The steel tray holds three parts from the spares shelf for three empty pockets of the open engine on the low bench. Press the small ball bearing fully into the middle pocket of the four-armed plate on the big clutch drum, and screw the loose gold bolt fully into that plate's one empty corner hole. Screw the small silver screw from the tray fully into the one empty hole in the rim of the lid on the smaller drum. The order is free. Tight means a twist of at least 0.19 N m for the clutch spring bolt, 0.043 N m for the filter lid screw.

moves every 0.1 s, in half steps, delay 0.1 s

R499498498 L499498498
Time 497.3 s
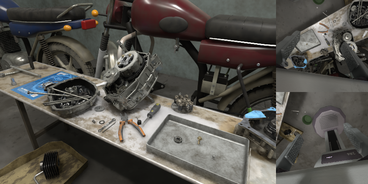C529 R498484256500600500529500404104e517405196 L469503352500600500471500596104e411411341

hold
L499502503499498498500
L498506511498492494500
R497500497 L498514522494488489500
L497522531492484486500
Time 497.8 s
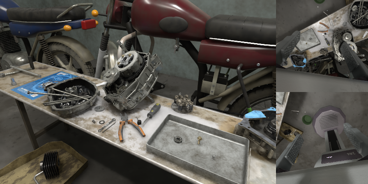C529 R498484256500600500529500404104e517405197 L470503353502600499468502595104e410412342

L497534537490480485500e463562538
L499546543487478483500e463578544
L502560544485476482500e465594549
L507576540483476483500e472606549
L513594534482476486500e483620551
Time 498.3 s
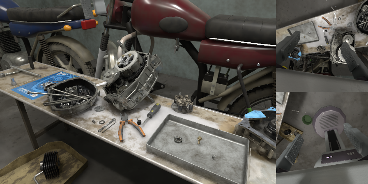C529 R498484256500600500529500404104e517405197 L469515364517598490453518587104e401428350

L522608524481478490500e499628549
L534620511480482493500e518632547
L547628493480488497500e538634543
L560632477483494500500e563632538
L572630464487502505500e586628530
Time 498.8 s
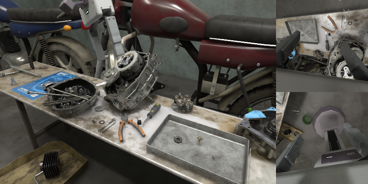C529 R498484256500600500529500404104e517405196 L477543367527593476443536574104e402458362

L582620456492508507500e604610521
L585606449497512510500e618588511
L590586449504518511500e629566501
L589572452509522512500e634548492
L586554461515524511500e633530484
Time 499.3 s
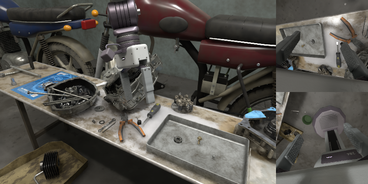C529 R498484256500600500529500404104e517405196 L498570357517594469447535578104e427483367

L582538473521524511500e633514478
L577520484525524510500e624500472
L570506493527522509500e610488469
L565494501526520507500e599482467
L556488507526516505500e578478469
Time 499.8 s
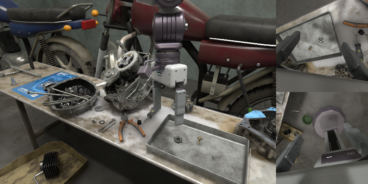C529 R498484256500600500529500404104e517405197 L518577352503599485462515591104e457486362

L547484510522514502500e565476473
L533484509518510502500
L522486507511506502500
L510492503507504502500
hold
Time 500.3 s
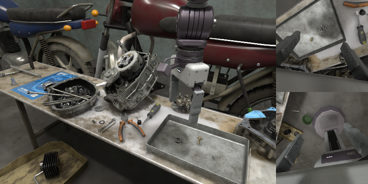C529 R498484256500600500529500404104e516405197 L527574355499600499470501595104e472481356

hold
hold
hold
L499496496
hold
L499496496
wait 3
L497514499500500500460
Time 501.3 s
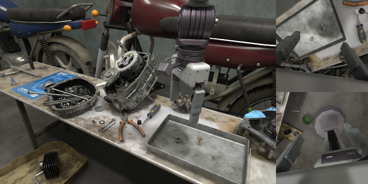C529 R498484256500600500529500404104e516405197 L527574355500600500471500596104e472481356

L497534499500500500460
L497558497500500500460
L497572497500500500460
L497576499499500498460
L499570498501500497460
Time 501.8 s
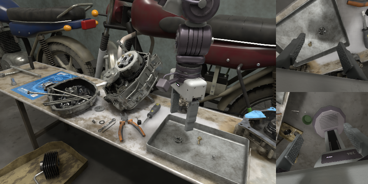C529 R498484256500600500529500404104e516405197 L527586355499600500471500596075e474487354

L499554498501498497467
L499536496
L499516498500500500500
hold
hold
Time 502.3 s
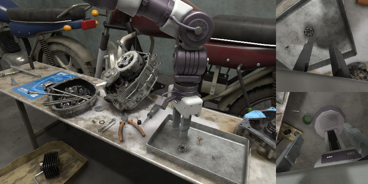C529 R498484256500600500529500404104e516405197 L527597354500600500471500596037e475494351

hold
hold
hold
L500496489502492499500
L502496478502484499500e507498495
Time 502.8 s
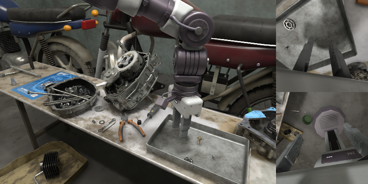C529 R498484256500600500529500404104e516405197 L527597354500600500471500596037e475494351

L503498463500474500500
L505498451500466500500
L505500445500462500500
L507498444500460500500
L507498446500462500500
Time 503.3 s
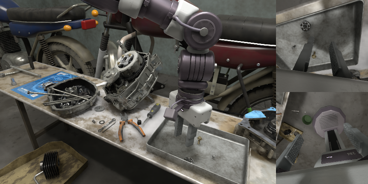C529 R498484256500600500529500404104e517405197 L528597345500600500448500585037e476495350

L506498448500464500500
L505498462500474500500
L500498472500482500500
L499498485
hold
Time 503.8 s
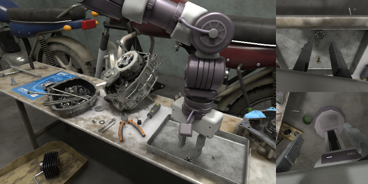C529 R498484256500600500529500404104e517405197 L530597335500600500429500570037e478498348

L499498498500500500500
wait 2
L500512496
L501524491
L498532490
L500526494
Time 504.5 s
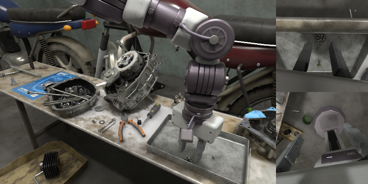C529 R498484256500600500529500404104e517405197 L530600334500600500429500570037e479500347

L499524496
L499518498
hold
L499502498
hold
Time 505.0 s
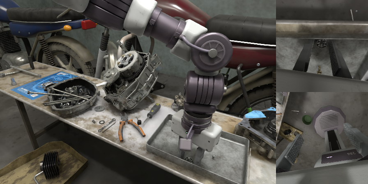C529 R498484256500600500529500404104e517405197 L530605333500600500429500570037e480503345

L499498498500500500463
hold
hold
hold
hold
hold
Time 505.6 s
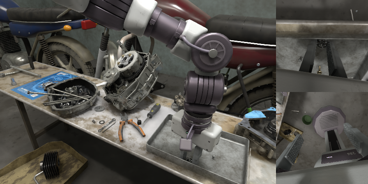C529 R498484256500600500529500404104e517405197 L530605333500600500429500570025e480503345

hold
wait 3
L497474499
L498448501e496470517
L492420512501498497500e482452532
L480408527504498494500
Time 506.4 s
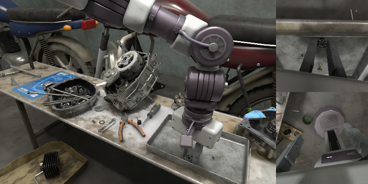C529 R498484256500600500529500404104e517405197 L530601333500600500429500570025e479500346

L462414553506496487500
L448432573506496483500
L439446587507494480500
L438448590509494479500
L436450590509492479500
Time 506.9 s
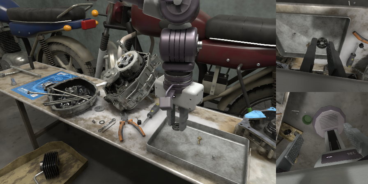C529 R498484256500600500529500404104e517405197 L521583347511599505427505568025e460489360

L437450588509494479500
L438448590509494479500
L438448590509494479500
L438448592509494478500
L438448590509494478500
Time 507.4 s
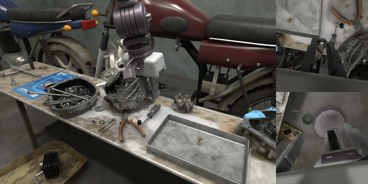C529 R498484256500600500529500404104e517405197 L505571369528595514425512564025e430481367

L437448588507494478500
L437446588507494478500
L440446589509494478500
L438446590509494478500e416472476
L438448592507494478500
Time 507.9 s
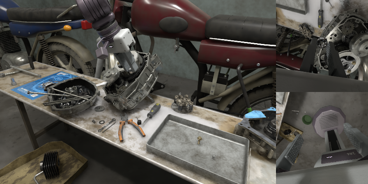C529 R498484256500600500529500404104e517405196 L490558391544587522425522562025e403470363

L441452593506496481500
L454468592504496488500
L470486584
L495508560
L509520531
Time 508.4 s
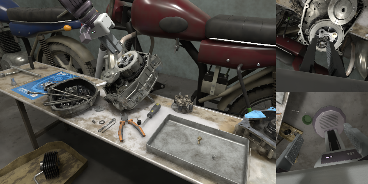C529 R498484256500600500529500404104e517405196 L477549414554580527426530560025e393467359

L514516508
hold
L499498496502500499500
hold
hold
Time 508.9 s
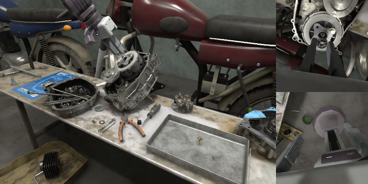C529 R498484256500600500529500404104e517405196 L479552418553580527426529560025e397469361

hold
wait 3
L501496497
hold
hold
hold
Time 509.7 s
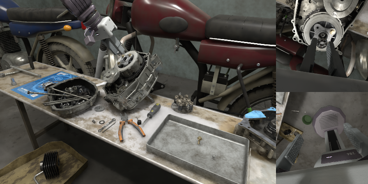C529 R498484256500600500529500404104e517405196 L479553418554580527426529560025e397469361

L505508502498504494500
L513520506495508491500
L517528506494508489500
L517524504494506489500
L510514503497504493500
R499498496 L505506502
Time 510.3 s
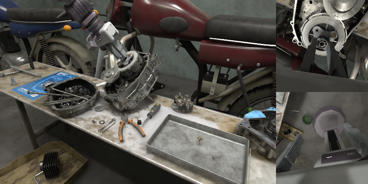C529 R498484256500600500529500404104e517405196 L482557419560577522431536562025e401471363

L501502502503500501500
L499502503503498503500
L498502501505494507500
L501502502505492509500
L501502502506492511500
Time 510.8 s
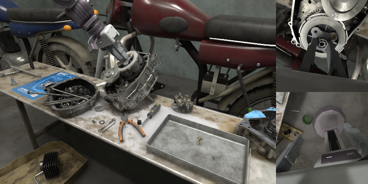C529 R498484256500600500529500404104e517405196 L483559420559577523430535563025e402472363

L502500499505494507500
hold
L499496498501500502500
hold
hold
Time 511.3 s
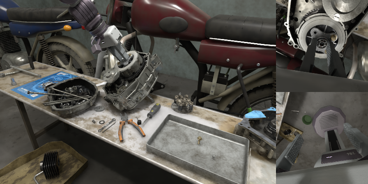C529 R498484256500600500529500404104e517405196 L483560420554580527426529560025e403472363

hold
L499496498500500500510
L499496498500500500506
L499496496
hold
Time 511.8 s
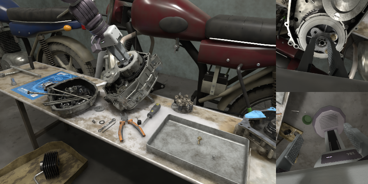C529 R498484256500600500529500404104e517405196 L483559420553580527426529561031e403472363

L497496497
L495494498500500500485
L497494497
hold
L502500499
L504502500
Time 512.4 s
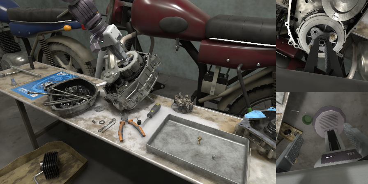C529 R498484256500600500529500404104e517405196 L482559420553580527426529561016e402472363

L504506500
L506508500
L507510502
L510516505
L513522506
